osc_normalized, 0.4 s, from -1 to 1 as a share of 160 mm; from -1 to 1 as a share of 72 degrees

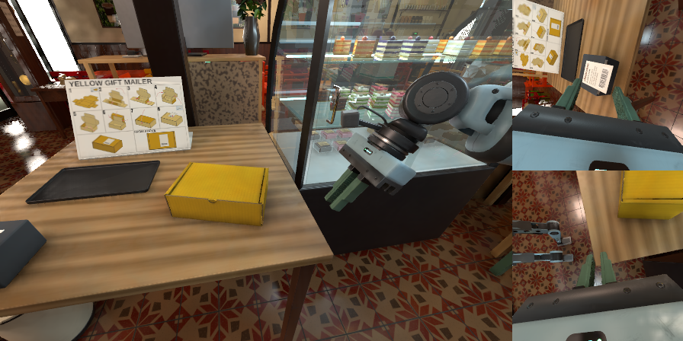R 513 -183 141, -4 50 -86, 100 7 0, 12. L 400 523 154, 74 -23 -63, -65 -3 -76, 58. Base. Camera 245 -7 401, 82 -7 -56, -9 -100 0

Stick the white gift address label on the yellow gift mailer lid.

[0.000, 0.000, 0.000, 0.000, 0.000, 0.000, 0.78, 0.029, 0.012, -0.062, 0.000, 0.000, 0.000, -0.06, 0.000, 0.000, 0.000]
